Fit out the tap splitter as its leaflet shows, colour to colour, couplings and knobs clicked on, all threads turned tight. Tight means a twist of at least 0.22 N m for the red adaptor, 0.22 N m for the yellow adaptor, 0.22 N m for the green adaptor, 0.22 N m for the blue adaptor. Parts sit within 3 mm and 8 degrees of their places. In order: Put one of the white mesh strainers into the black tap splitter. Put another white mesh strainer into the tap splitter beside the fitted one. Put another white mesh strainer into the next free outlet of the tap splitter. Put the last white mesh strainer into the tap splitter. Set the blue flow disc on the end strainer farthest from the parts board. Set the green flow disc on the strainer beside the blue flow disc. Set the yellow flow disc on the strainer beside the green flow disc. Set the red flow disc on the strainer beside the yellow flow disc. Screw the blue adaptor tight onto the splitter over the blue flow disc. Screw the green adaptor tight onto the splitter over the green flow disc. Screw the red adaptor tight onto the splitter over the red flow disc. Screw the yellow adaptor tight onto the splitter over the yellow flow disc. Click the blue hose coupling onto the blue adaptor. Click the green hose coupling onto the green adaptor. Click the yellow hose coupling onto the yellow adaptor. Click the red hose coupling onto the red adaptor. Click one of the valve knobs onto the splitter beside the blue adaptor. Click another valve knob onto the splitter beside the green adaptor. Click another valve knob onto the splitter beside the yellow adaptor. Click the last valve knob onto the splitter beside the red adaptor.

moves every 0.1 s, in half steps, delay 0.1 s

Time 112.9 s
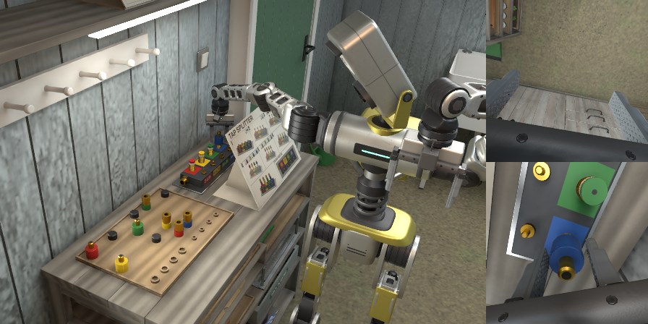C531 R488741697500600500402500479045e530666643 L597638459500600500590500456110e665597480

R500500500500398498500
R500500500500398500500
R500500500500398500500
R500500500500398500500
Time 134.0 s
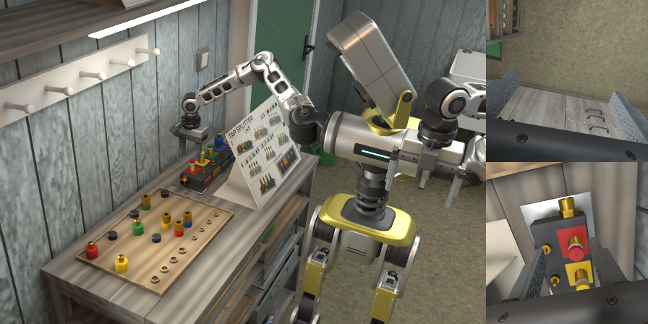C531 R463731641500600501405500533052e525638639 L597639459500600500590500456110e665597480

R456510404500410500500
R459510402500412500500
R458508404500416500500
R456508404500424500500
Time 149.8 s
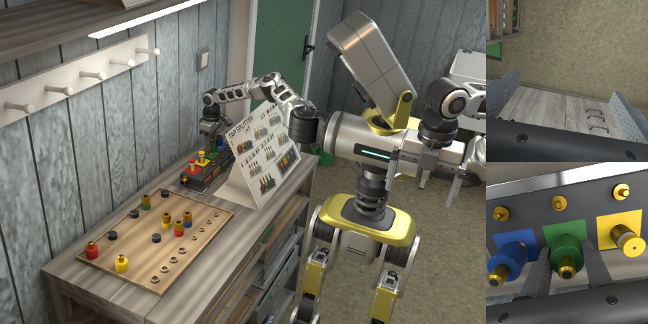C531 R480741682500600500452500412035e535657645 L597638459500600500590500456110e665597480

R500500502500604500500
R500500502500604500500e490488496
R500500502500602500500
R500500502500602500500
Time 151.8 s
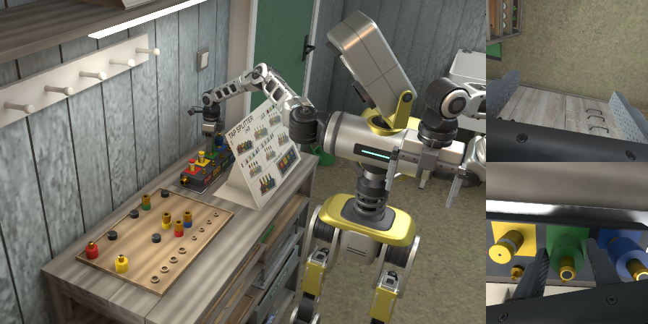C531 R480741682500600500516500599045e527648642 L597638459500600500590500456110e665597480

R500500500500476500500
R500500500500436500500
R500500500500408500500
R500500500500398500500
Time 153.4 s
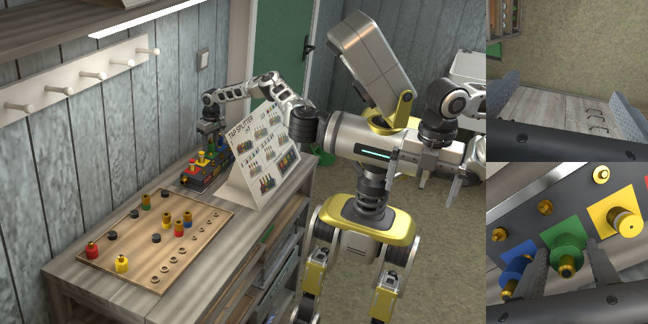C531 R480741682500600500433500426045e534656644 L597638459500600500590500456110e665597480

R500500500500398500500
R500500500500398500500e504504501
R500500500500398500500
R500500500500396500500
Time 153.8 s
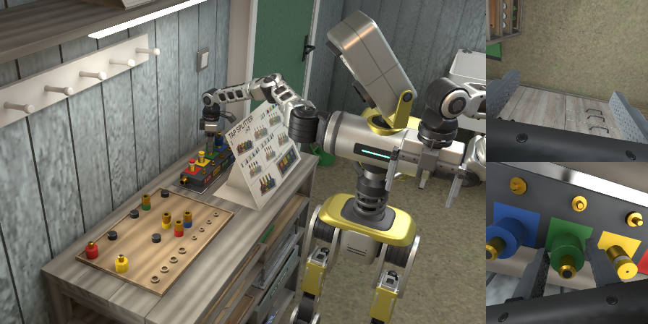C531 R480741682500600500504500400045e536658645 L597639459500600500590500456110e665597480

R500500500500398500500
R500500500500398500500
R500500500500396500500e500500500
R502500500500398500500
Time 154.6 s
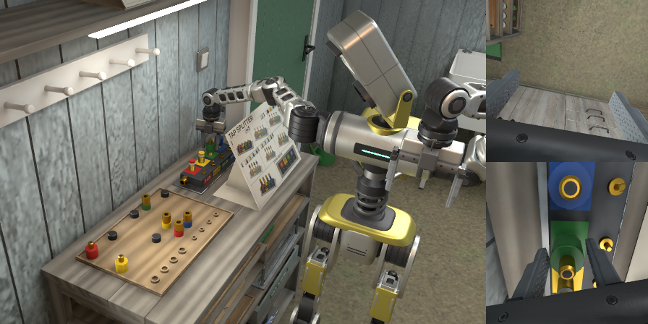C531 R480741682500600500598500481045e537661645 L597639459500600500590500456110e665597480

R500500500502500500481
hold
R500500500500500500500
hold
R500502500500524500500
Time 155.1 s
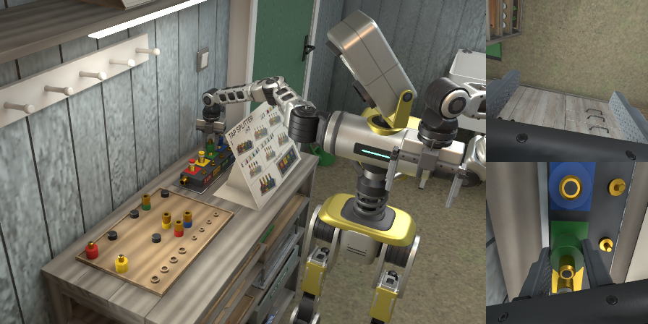C531 R480741682500600500598500481035e537661645 L597639459500600500590500456110e665597480

R500502500500564500500
R500502500500592500500
R500502500500602500500
R500502500500604500500e490490500
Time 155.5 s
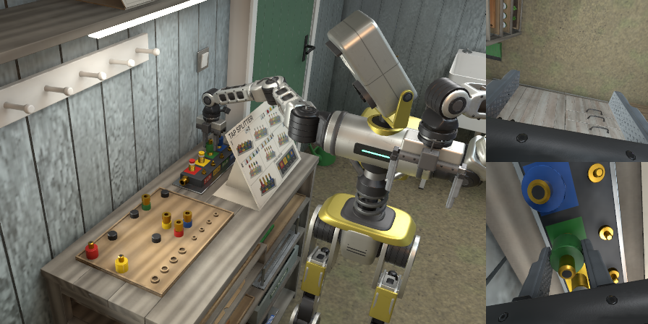C531 R480741682500600500582500443035e537660645 L597639459500600500590500456110e665597480

R500502500500604500500
R500502500500602500500
R500502500500602500500
R500502500500604500500
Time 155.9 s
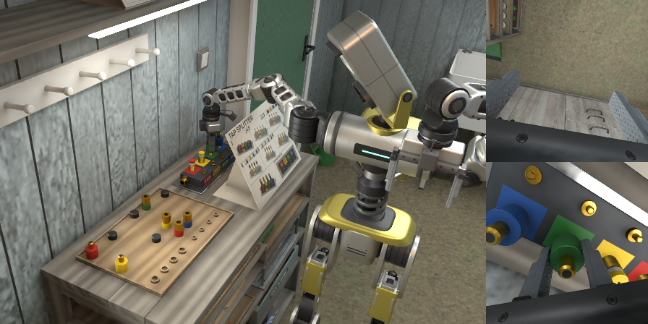C531 R480741682500600500518500402035e536658645 L597639459500600500590500456110e665597480

R500502502500604500500
R500502502500602500500e492488497
R500502502500602500500
R500502500500604500500
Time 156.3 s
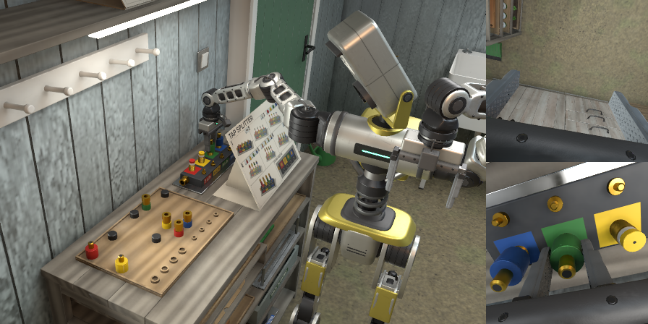C531 R480741682500600500444500417035e534657644 L597638459500600500590500456110e665597480

R500500500500604500500
R500500502500602500500
R500500502500602500500e490486496 Le500502500
R500500502502604500500
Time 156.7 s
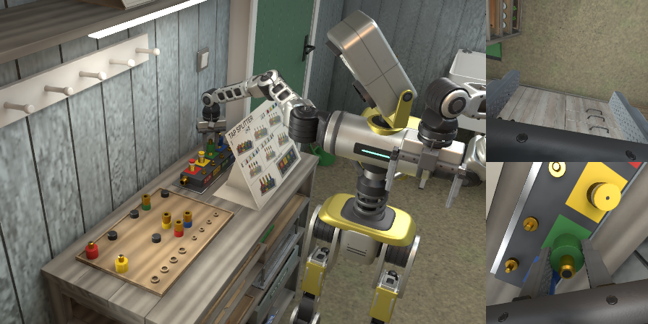C531 R480741682500600500404500471035e533655644 L597639459500600500590500456110e665597479

R500500502502604500500
R500500502502602500500
R500500502502602500500
R500500502502602500500e487482494
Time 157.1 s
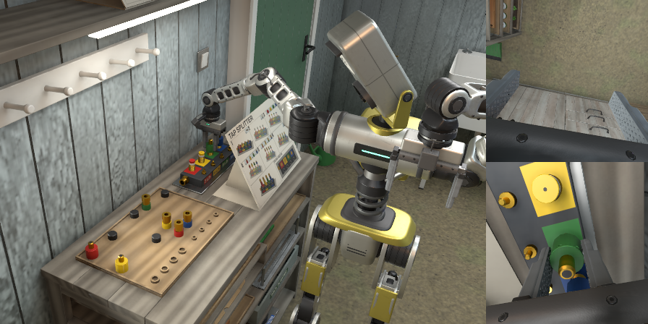C531 R480741682500600500416500555035e531653644 L597638459500600500590500456110e665597479

R500500502502602500500
R500500502502604500500
R500500502502604500500
R500500502502580500500
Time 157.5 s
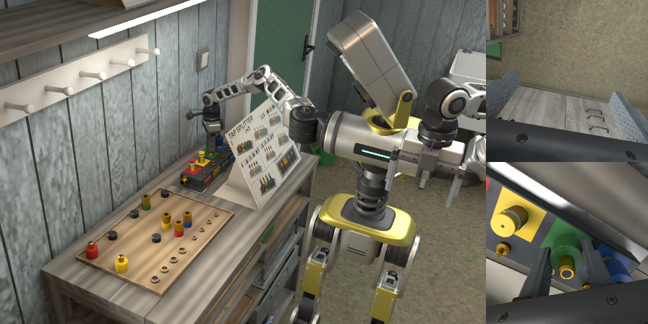C531 R480741682500600499479500598035e528650642 L597639459500600500590500456110e665597479

R500500502502538500500
hold
hold
R500500502502500500510
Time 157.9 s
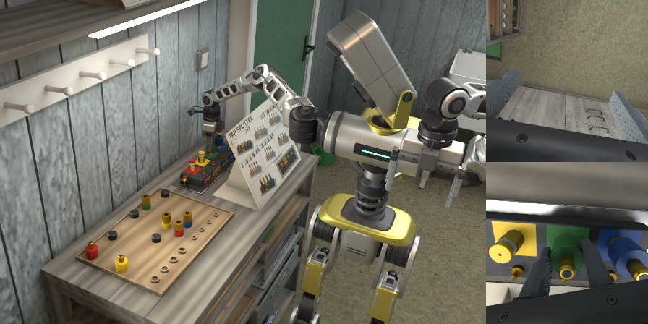C531 R480741682500600500516500599035e527649642 L597639459500600500590500456110e665597479

R500498502502492500500
R500498500500456500500
R498500498500418498500
R500502500500402500500e510510504
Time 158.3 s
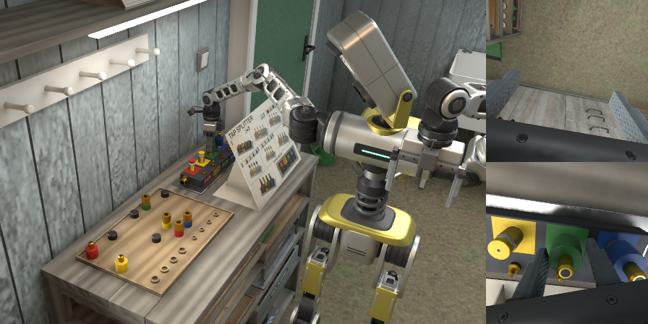C531 R480741682500600500502500600045e528649642 L597638459500600500590500456110e665597479

R500500500500398500500
R500500500500396500500
R500500500500396500500
R500500500500398500500
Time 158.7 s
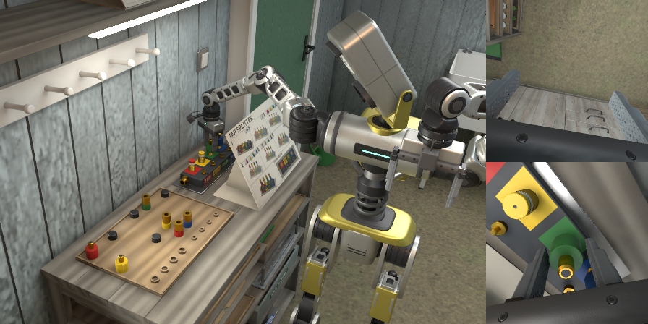C531 R480741682500600500432500573045e530652643 L597639459500600500590500456110e665597479

R500500500500398500500e508506501
R500502498500398500500
R500500500500398500500
R500500500500398500500
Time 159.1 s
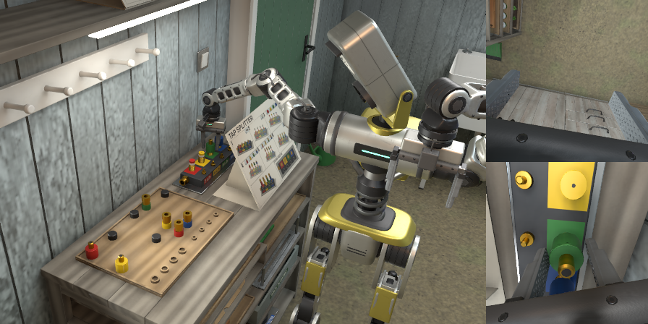C531 R480741682500600500401500514045e533654644 L597638459500600500590500456110e665597479

R500500500500398500500
R500500500500396498500e500504500
R500500500500396498500
R500500500500398500500
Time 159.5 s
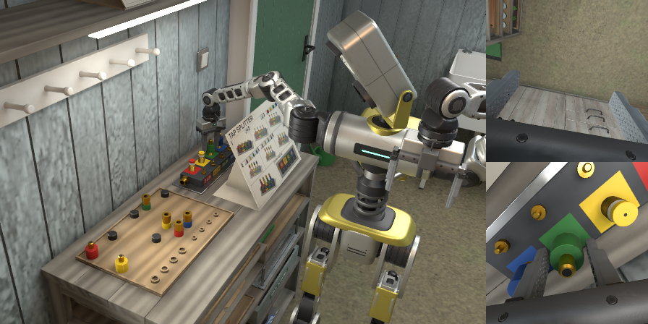C531 R480741682500600500426500433045e534656644 L597639459500600500590500456110e665597479

R500500500500398500500
R500500500500398500500
R500500500500398500500
R500500500500398500500e504506501
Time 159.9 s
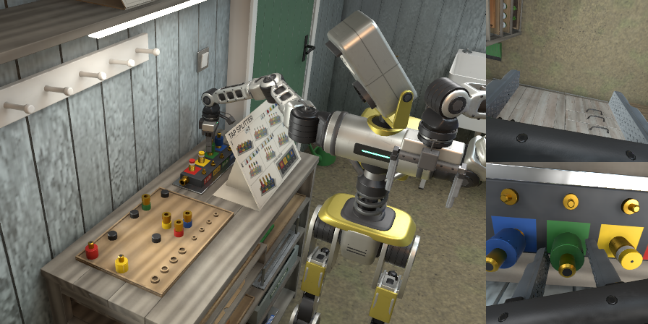C531 R480741682500600500494500400045e535659645 L597638459500600500590500456110e665597480

R500500500500396500500
R500500500500396500500
R500500500500398500500
R500500500500398500500e500500500
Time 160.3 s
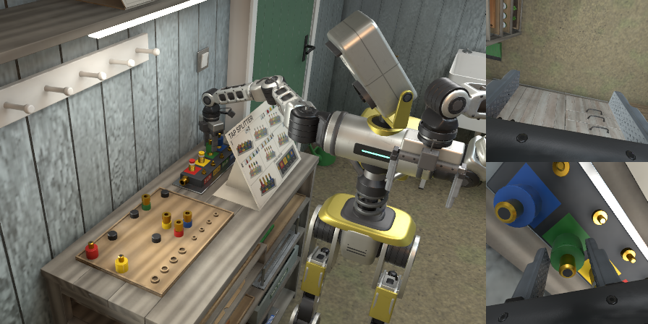C531 R480741682500600500566500425045e536660645 L597638459500600500590500456110e665597480

R500500500500404500500
R500500500500440500500
R500502500500480500500
hold
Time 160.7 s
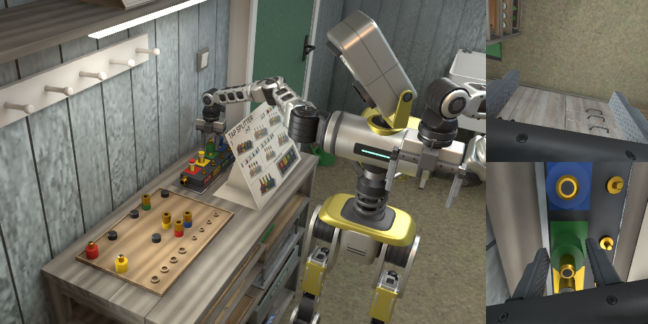C531 R480741682500600500598500480045e537661645 L597639459500600500590500456110e665597479

R500500500500500500481
hold
hold
hold
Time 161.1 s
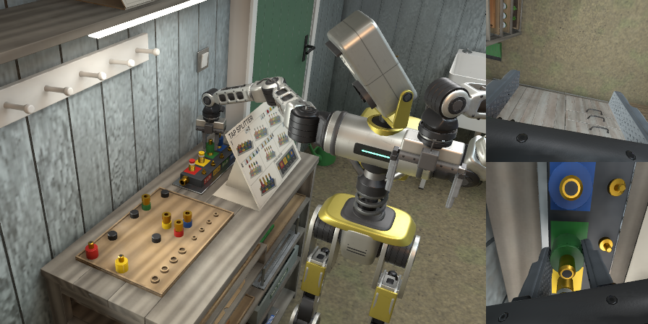C531 R480741682500600500598500481035e537661645 L597639459500600500590500456110e665597479

R500500500500508500500
R500500500500544500500
R500500500500582500500
R500500500500600500500
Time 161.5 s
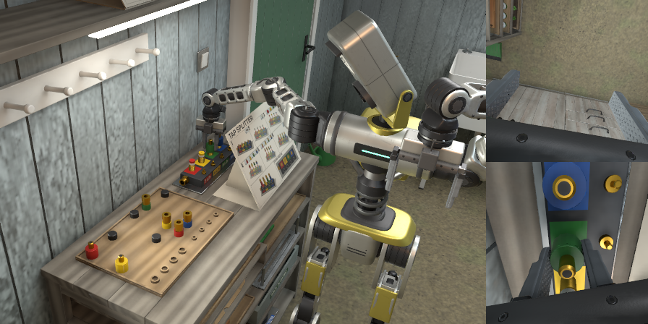C531 R480741682500600500597500475035e537661645 L597639459500600500590500456110e665597479

R500500500500604500500
R500500500500604500500e494486499
R500500502500604500500
R500500502500604500500
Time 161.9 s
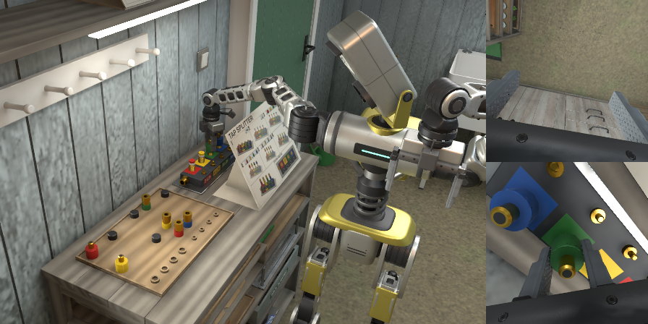C531 R480741682500600500545500411035e536660645 L597639459500600500590500456110e665597479

R498500502500604500500
R500500500500604500500
R500500502500604500500
R500500502500604500500e490486498
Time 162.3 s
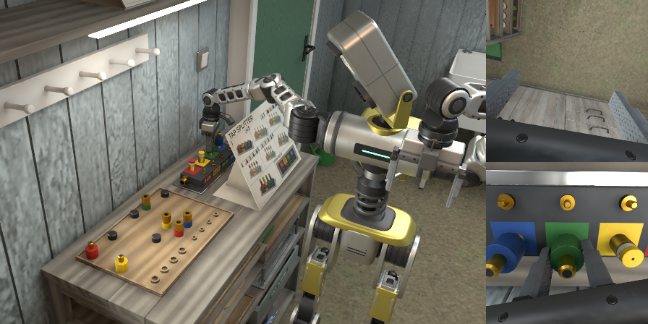C531 R480741682500600500469500405035e535658645 L597639459500600500590500456110e665597479

R500500502500604500500
R500500502500604500500
R500500502500604500500
R500500502500604500500
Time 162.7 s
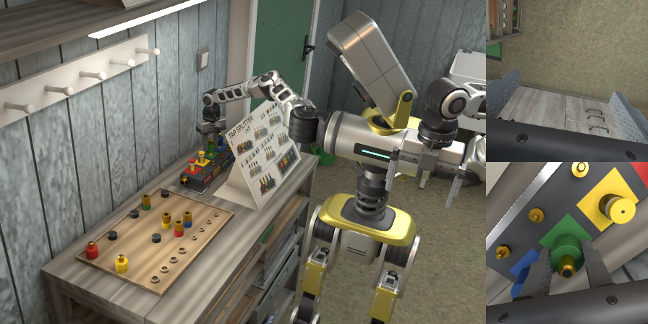C531 R480742682500600500411500455035e534656644 L597639459500600500590500456110e665597479

R500500502500604500500
R500500502500604500500e490488496
R500500502500604500500
R500500502500604500500
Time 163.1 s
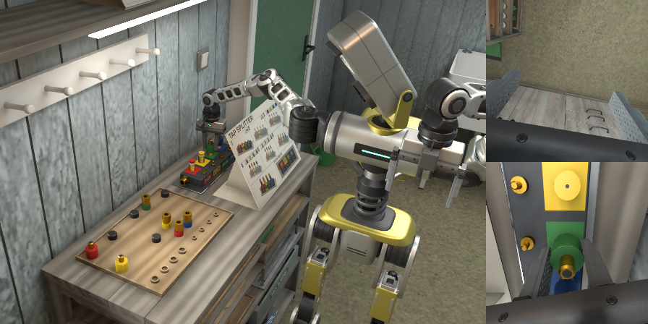C531 R480742682500600500405500532035e532654644 L597639459500600500590500456110e665597479

R500500502500604500500e489486494
R500500502500604500500
R500500502500596500500
R500500502500560500500
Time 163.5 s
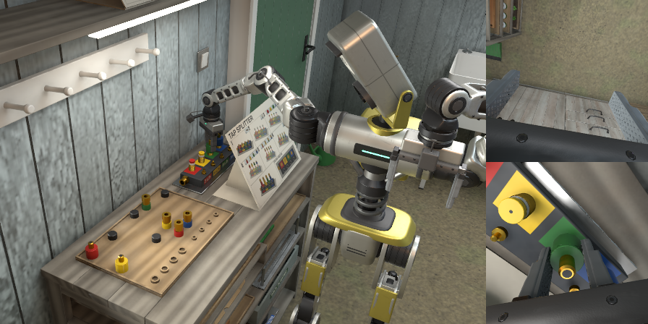C531 R480742682500600500455500589035e530651643 L597639459500600500590500456110e665597479

R500500502500524500500
hold
hold
R500500502500504500513
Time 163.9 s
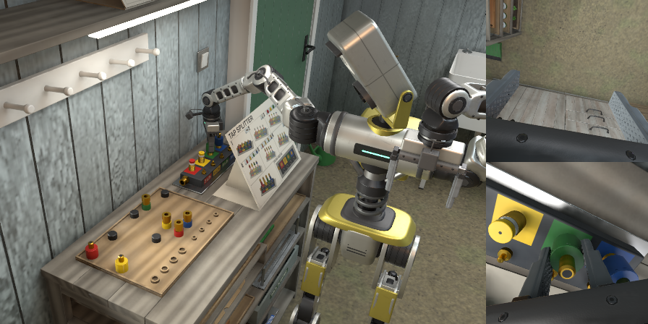C531 R480742682500600500479500598035e529651643 L597639459500600500590500456110e665597480

hold
R500500500
hold
hold
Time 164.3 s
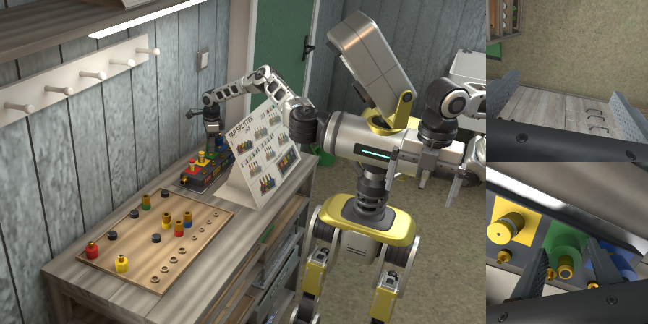C531 R480742682500600500481500598048e529651643 L597638459500600500590500456110e665597480

hold
R500476500
R498450498500500500504
R497430493
R491430482500496500500
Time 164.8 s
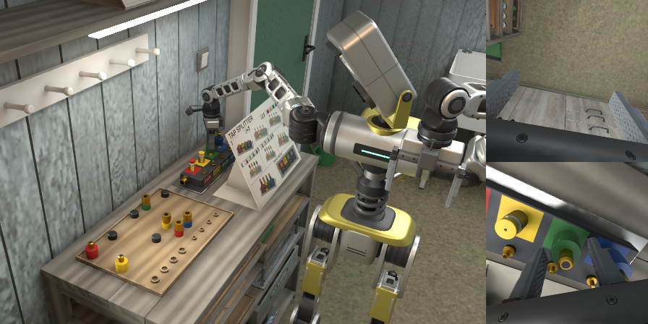C531 R480736682500600500481500598052e530647643 L597638459500600500590500456110e665597480

R477456456500484500500e494452489
R460488429498470500500e482466485
R449506413500450500500
R448510407500434500500
